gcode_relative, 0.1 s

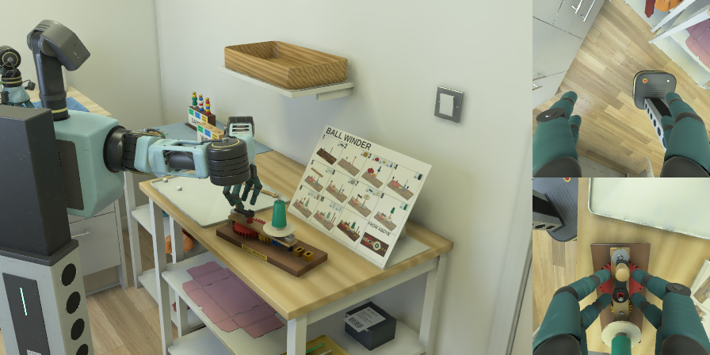R 290 -412 910, 0 -1 -100, 91 -41 0, 27, tips 19 -22 131, 19 22 131, -19 21 131, -19 -22 131. L 302 369 1046, 0 0 -100, 0 -100 0, 112, tips 19 66 131, 19 -66 131, -19 -66 131, -19 66 131. Base. Camera -1065 -976 1620, 86 31 -40, 34 -94 0

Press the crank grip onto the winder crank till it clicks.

T1 G91 G1 X0.0 Y0.0 Z0.0 A0.0 B0.0 C0.0 S27.7
